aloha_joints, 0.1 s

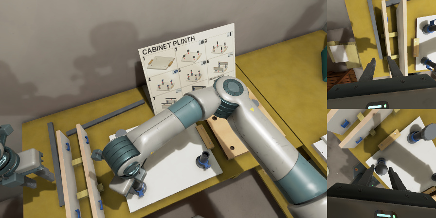R joints 95 -3 -83 104 -83 95 -115, 427 149 118, 0 0 -100, 67 -74 0, 54. L joints 131 63 -124 108 107 -88 39, 532 423 168, 0 0 -100, 0 -100 0, 44. Torso joints 605. Base. Camera 245 114 817, 50 -19 -84, -37 -93 -1
[2.293, 1.101, -2.168, 1.886, 1.875, -1.536, 0.686, 0.35, 1.663, -0.056, -1.445, 1.810, -1.454, 1.662, -2.005, 0.42, 0.605, 0.000, 0.000, 0.000]

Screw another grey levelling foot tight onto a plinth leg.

[2.293, 1.101, -2.168, 1.886, 1.875, -1.536, 0.686, 0.35, 1.663, -0.058, -1.445, 1.811, -1.457, 1.665, -2.033, 0.42, 0.605, 0.000, 0.000, 0.000]
